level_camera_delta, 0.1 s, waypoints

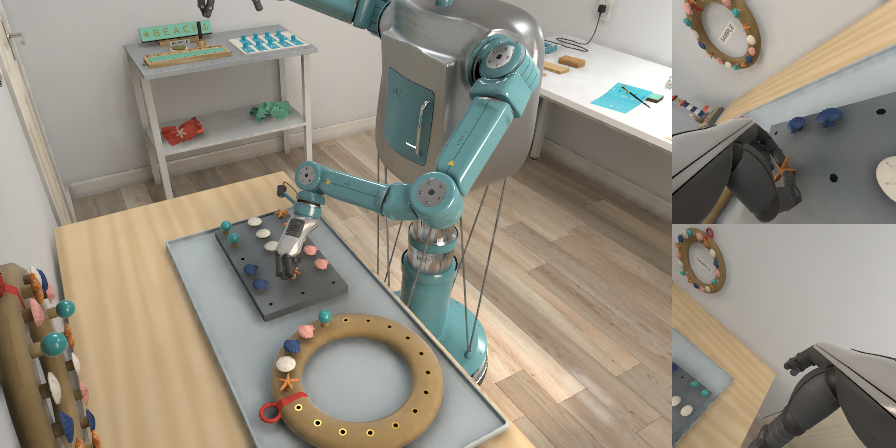R -225 285 1232, 0 100 0, -89 0 -45, 96, tips 15 -12 123, 21 106 124, 4 106 125. L -101 783 926, 0 100 -2, 38 2 93, 5, tips 18 -32 106, 18 -60 108, 7 -44 69. Base. Camera 820, 0 57 82, 100 0 0

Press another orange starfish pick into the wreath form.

R500500500500500500500 L500486500500499500495t500495497i501507497m500500497 B501501500
